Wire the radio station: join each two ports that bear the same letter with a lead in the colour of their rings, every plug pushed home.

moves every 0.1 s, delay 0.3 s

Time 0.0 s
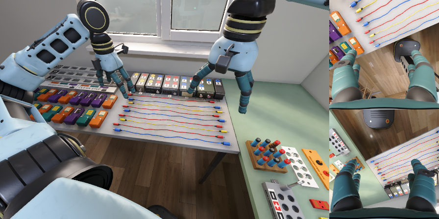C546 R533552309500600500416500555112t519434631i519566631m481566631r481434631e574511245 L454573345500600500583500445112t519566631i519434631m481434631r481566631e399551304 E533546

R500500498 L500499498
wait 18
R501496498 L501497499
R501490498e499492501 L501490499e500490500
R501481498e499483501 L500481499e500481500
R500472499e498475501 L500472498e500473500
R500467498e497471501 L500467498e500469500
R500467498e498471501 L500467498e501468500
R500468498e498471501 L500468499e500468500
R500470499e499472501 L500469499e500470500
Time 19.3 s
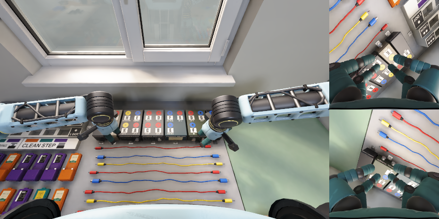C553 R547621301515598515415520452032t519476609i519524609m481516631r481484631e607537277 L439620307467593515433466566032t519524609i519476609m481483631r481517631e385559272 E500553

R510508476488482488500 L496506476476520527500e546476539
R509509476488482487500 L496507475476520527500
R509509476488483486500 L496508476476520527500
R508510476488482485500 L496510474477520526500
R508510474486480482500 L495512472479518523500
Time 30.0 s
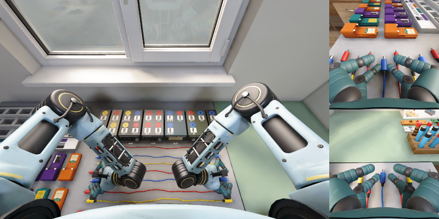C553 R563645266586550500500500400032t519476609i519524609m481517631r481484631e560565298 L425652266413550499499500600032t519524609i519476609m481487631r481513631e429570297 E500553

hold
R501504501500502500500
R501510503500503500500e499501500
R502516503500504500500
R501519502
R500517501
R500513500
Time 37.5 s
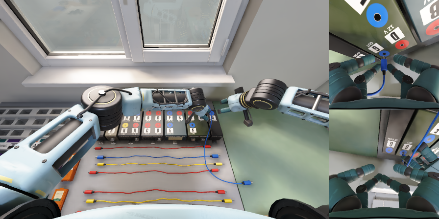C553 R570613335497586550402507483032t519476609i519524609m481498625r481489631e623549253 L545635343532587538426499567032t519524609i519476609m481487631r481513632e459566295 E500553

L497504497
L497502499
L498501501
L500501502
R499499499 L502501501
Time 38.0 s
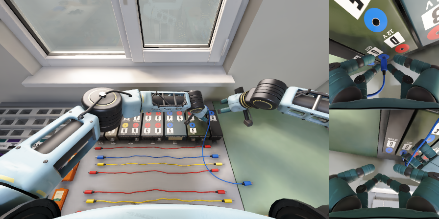C553 R570613335497586550402507483032t519476609i519524609m481498625r481489631e623549253 L545638343533586538426499567032t519524609i519476609m481487631r481513632e458567295 E500553

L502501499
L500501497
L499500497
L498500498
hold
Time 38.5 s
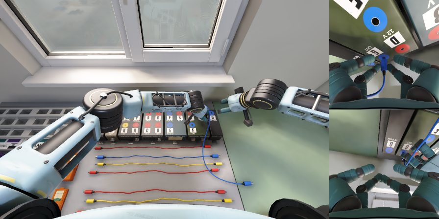C553 R570613335497586550402507483032t519476609i519524609m481498625r481489631e623549253 L545638344533586539426499567032t519524609i519476609m481487631r481513632e459568295 E500553

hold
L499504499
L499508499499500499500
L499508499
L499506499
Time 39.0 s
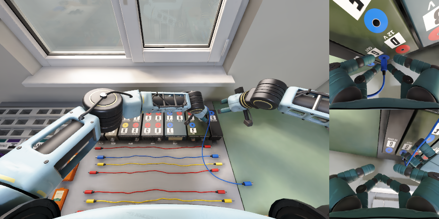C553 R570613335497586550402507483032t519476609i519524609m481498625r481489631e623549253 L545638343533586539426499567032t519524609i519476609m481487631r481513632e459568295 E500553

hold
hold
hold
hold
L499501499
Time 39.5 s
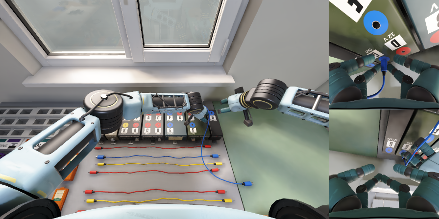C553 R570613335497586550402507483032t519476609i519524609m481498625r481489631e623549253 L545640344534586538426500567032t519524609i519476609m481487631r481513631e459569295 E500553

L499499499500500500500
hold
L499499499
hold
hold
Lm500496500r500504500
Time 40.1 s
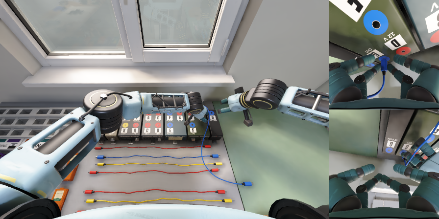C553 R570613335497586550402507483032t519476609i519524609m481498625r481489631e623549253 L545640344534586539426500567032t519524609i519476609m481487631r481513632e459569295 E500553

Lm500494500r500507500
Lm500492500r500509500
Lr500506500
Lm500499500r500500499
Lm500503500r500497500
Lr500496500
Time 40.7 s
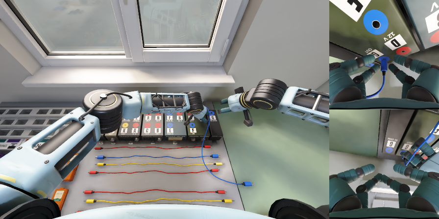C553 R570613335497586550402507483032t519476609i519524609m481498625r481489631e623549253 L545640343534586538426500567032t519524609i519476609m481481631r481520632e458569295 E500553

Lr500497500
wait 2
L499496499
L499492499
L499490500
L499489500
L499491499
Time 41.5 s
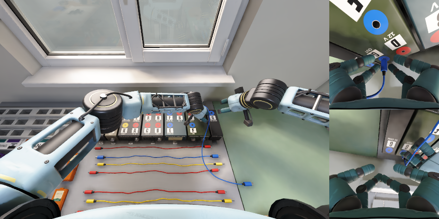C553 R570613335497586550402507483032t519476609i519524609m481498625r481489631e623549253 L545639343534586538426500567032t519524609i519476609m481483631r481517631e458569295 E500553

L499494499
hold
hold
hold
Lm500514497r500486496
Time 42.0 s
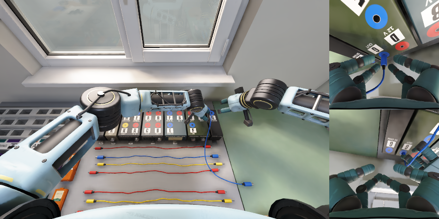C553 R570613335497586550402507483032t519476609i519524609m481498625r481489631e623549253 L545636344534586538426500567032t519524609i519476609m481483631r481517631e458567296 E500553

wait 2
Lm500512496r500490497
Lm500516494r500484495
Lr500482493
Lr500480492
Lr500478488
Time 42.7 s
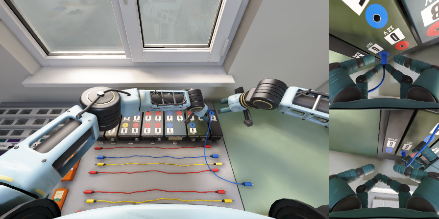C553 R570613335497586550402507483032t519476609i519524609m481498625r481489631e623549253 L545636344534586538426500567032t519524609i519476609m481491631r481509631e458567296 E500553

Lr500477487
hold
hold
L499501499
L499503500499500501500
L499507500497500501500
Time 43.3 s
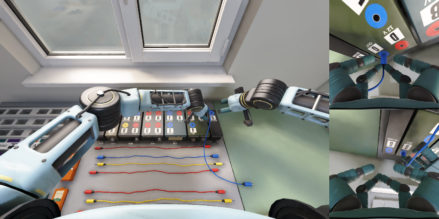C553 R570613335497586550402507483032t519476609i519524609m481498625r481489631e623549253 L545636344534586538426500567032t519524609i519476609m481490631r481507631e458567296 E500553

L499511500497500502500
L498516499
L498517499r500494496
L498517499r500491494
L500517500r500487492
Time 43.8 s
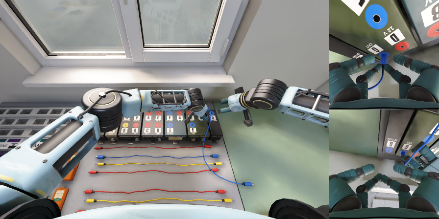C553 R570613335497586550402507483032t519476609i519524609m481498625r481489631e623549253 L545637344534587537426500567032t519524609i519476609m481489632r481507630e459567296 E500553

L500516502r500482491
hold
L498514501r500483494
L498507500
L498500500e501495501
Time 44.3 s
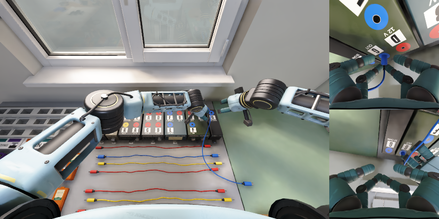C553 R570613336497586551402507483032t519476609i519524609m481498625r481489631e623549255 L546638346535586538426500567032t519524609i519476609m481491630r481509628e460569296 E500553

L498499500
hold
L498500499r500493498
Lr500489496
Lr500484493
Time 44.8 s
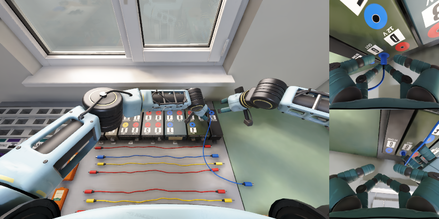C553 R570612335497586550402507483032t519476609i519524609m481498625r481489631e623549253 L546637345534587537426500567032t519524609i519476609m481490631r481508629e459567296 E500553

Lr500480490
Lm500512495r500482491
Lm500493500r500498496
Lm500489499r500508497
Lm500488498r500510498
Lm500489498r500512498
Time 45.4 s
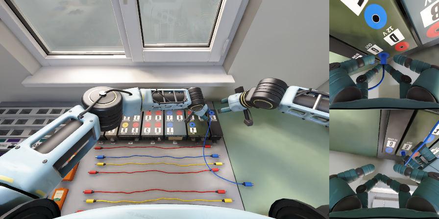C553 R570612335497586550402507483032t519476609i519524609m481498625r481489631e623549253 L545636344533587536426500567032t519524609i519476609m481490631r481508630e459566296 E500553

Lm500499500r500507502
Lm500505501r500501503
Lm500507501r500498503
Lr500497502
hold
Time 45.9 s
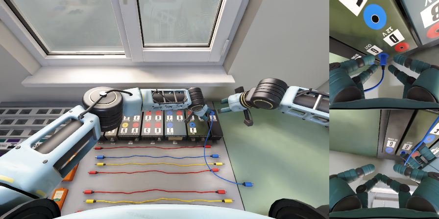C553 R570612335497586550402507483032t519476609i519524609m481498625r481489631e623549253 L545637344533587536426500567032t519524609i519476609m481477630r481518627e459567295 E500553

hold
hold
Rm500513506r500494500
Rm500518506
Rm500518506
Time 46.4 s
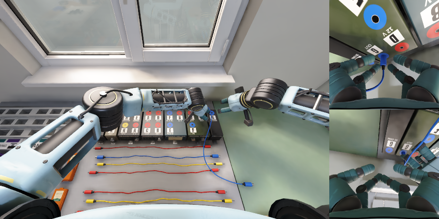C553 R570612335497586550402507483032t519476609i519524609m481498625r481489631e623549253 L545637344533587536426500567032t519524609i519476609m481484630r481516631e459567295 E500553

hold
hold
hold
hold
hold
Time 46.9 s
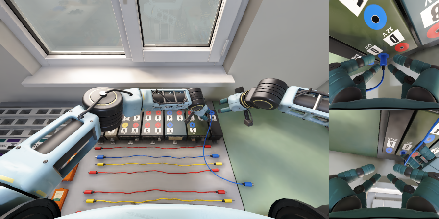C553 R570612335497586550402507483032t519476609i519524609m481515631r481484631e623549253 L545637344533587536426500567032t519524609i519476609m481484630r481516631e459567295 E500553

hold
R499499492499499499500 L494496494
R500500485498498497500 L488492489
R501500473493493492500 L476487483
R503501465487488486500 L466484479499499501500
R504501461481483480500e497493507 L459484478496499503500
R505503460478480475500e494489516 L457484478494498505500
R506504461476478473500 L456485480491497507500
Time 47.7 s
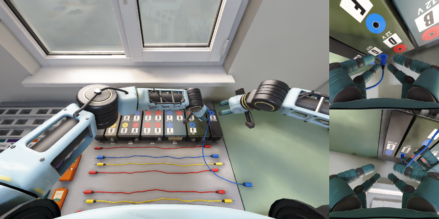C553 R570612331499588548402509480032t519476609i519524609m481517631r481483631e623549251 L542635341533587536426500567032t519524609i519476609m481484630r481516631e454565297 E500553

R506505462475478472500 L456486481490497509500e472482503
R506505463474478472500 L456487481489496509500
R506506463474478472500 L456487482489496509500
R505507464475477472500 L455488483490496508500
R505508464475477472500 L454489483491496507500
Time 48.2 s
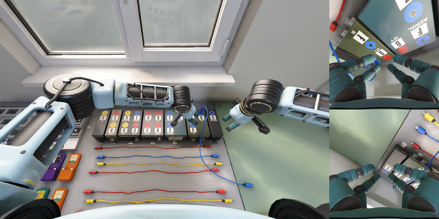C553 R573614316518595525418528451032t519476609i519524609m481517631r481483631e622546255 L526629334526592531424500565032t519524609i519476609m481484630r481516631e439559300 E500553

R504509465475477471500 L454489484493496505500
R504510465474477471500 L454490484495496504500
R503511466475477472500 L454491484497496502500
R503512466475478472500 L453493484499496501500e458490487
R503514465475478472500 L452493484502496499500
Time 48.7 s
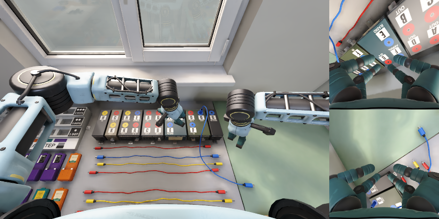C553 R576617301549587503450531419032t519476609i519524609m481517631r481483631e614543269 L508625327515597520420500561032t519524609i519476609m481484630r481516631e427554299 E500553

R503516463476478473500 L448494484505496497500
R506521455481482478500e463527528 L439494483509495494500
R509526447486487485500 L429495481514495491500
R513531442492493491500 L423494481516494490500
R515535443 L423495482516495490500
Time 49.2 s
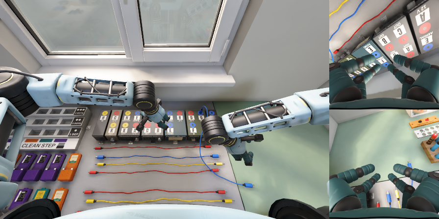C553 R578622287579562497488512401032t519476609i519524609m481517631r481483631e599547285 L490622321514597521417500556032t519524609i519476609m481484630r481516631e409550293 E500553

R514537453 L434501491512496493500
R512537467 L448507501
R509531481 L468513506503499499500
R506523491 L484514507
R503514497 L494511503
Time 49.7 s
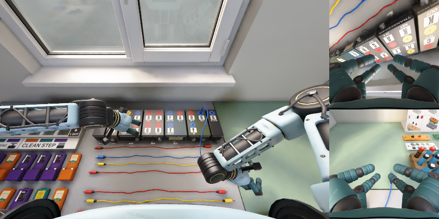C553 R584634267587549501501500400032t519476609i519524609m481517631r481483631e592562290 L462620316524588541414500551032t519524609i519476609m481484630r481516631e380552265 E500553

hold
L500502499
hold
hold
hold
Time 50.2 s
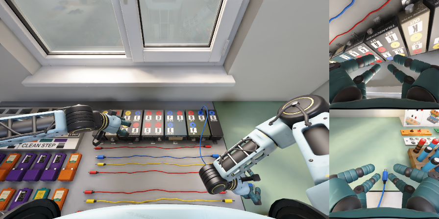C553 R586643262587549500500500400032t519476609i519524609m481517631r481483631e591568289 L453624318525587543413500550032t519524609i519476609m481484630r481516631e376554257 E500553

hold
hold
R501500499 L501499499
hold
L501499500
R501500499
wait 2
R503503499500502500500
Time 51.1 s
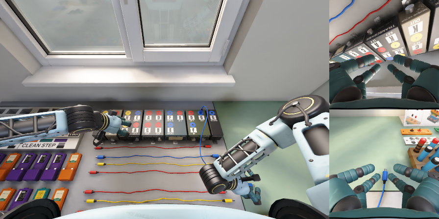C553 R586643262587550500500500400032t519476609i519524609m481517631r481483631e591568289 L454625318525587543413500550032t519524609i519476609m481484630r481516631e377554258 E500553

R506506499500503500500
R507513499500506500500
R507518499500508501500
R505520498
R503518499
R502514499
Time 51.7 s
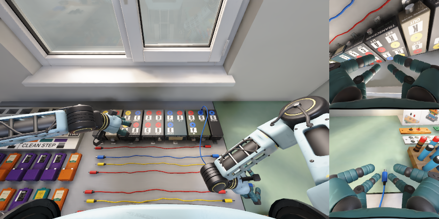C553 R587646262587550496496500400032t519476609i519524609m481517631r481483631e592568288 L454625318525587543413500550032t519524609i519476609m481484630r481516631e377554258 E500553

R501509499
R500505499
R500503499501500500500
hold
L501500499
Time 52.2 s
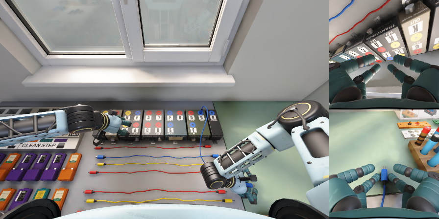C553 R589652262586550492492499400032t519476609i519524609m481517631r481483631e592571287 L454625318525587543413500550032t519524609i519476609m481484630r481516631e377554258 E500553

hold
hold
R500501500m500501501
R500500500
hold
hold
Rm500500499
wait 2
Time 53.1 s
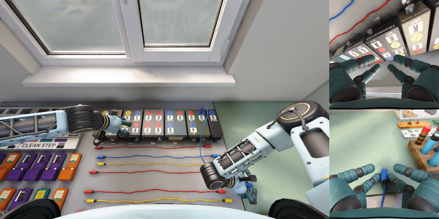C553 R588652262586550493492500400032t519476609i519524609m481517632r481483631e592572287 L454625318525587543413500550032t519524609i519476609m481484630r481516631e377554258 E500553

Rm500491500r500518495
Rm500484495r500520493
Rm500481494
Rm500478491r500515494
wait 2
Rr500516493
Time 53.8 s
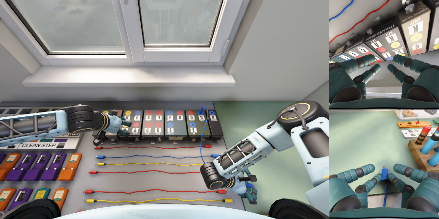C553 R588652262586550493492500400032t519476609i519524609m481515632r481489631e592572287 L454625318525587543413500550032t519524609i519476609m481484630r481516631e377554258 E500553

Rm500480492
hold
hold
R500494502
R498487507501501501500
R494473517504504504500
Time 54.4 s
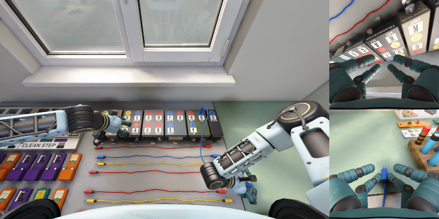C553 R588652262586550493492500400032t519476609i519524609m481514632r481488631e592572288 L454625318525587543413500550032t519524609i519476609m481484630r481516631e377554258 E500553

R491461526507507509500
R489453536513512514500
R489450541518516519500
R490452545521519523500
R490455547523521525500
